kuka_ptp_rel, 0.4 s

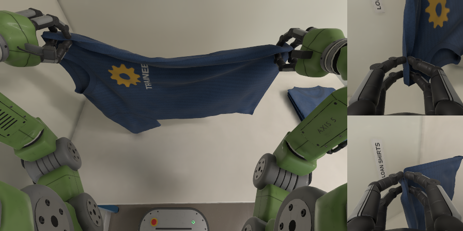R joints 27 -7 78 103 144 150 -65, 497 -297 475, 87 1 -50, -50 0 -87, 0, tips 19 -9 146, 18 6 144, -18 10 146, -18 -10 146. L joints 33 10 65 108 153 161 100, 492 276 516, 89 -17 -43, -38 25 -89, 0, tips 18 10 144, 18 -4 142, -18 -8 143, -18 9 144. Torso joints 707. Base. Head 0 56. Camera 104 0 742, 56 0 -83, 0 -100 0

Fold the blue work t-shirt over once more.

R: PTP_REL {A1 0.16, A2 -0.06, A3 0.05, A4 0.03, A5 0.10, A6 0.06, A7 -0.07}
L: PTP_REL {A1 0.04, A2 -0.01, A3 -0.07, A4 0.08, A5 0.07, A6 -0.03, A7 0.03}
